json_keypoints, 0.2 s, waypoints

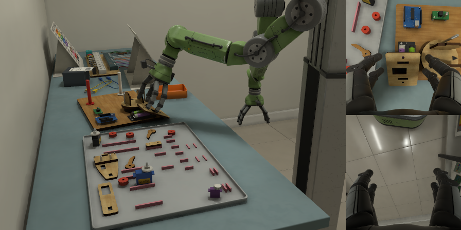R 71 -458 601, 0 0 -100, 99 13 0, 126, tips 18 -74 147, 18 74 147, -18 74 147, -18 -74 147. L 540 71 893, 44 19 -88, 44 -90 3, 92, tips 18 54 147, 18 -54 147, -18 -54 147, -18 54 147. Base. Camera 355 1297 1314, 7 -93 -36, -100 -7 -3
{"right": {"points": [70.5, -458.7, 720.8, -1.9, -468.0, 600.8, 142.9, -448.8, 600.8], "thumb": [18.4, -73.9, 146.7], "index": [18.4, 73.7, 146.7], "middle": [-18.4, 73.7, 146.7], "ring": [-18.4, -73.7, 146.7]}, "left": {"points": [487.7, 48.9, 998.3, 564.9, 21.2, 894.3, 515.1, 121.7, 891.1], "thumb": [18.3, 54.4, 146.7], "index": [18.4, -53.9, 146.5], "middle": [-18.4, -53.8, 146.5], "ring": [-18.4, 53.9, 146.6]}, "base": [0.0, 0.0, 0.000]}

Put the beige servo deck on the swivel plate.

{"right": {"points": [70.3, -458.5, 720.9, -2.0, -468.0, 600.8, 142.8, -448.7, 601.0], "thumb": [18.4, -73.8, 146.7], "index": [18.4, 73.6, 146.7], "middle": [-18.4, 73.6, 146.7], "ring": [-18.4, -73.6, 146.7]}, "left": {"points": [487.4, 48.8, 983.9, 564.8, 20.9, 880.0, 515.0, 121.7, 876.7], "thumb": [18.3, 54.5, 146.7], "index": [18.4, -53.9, 146.4], "middle": [-18.4, -54.1, 146.5], "ring": [-18.4, 53.9, 146.5]}, "base": [0.1, 0.0, 0.000]}
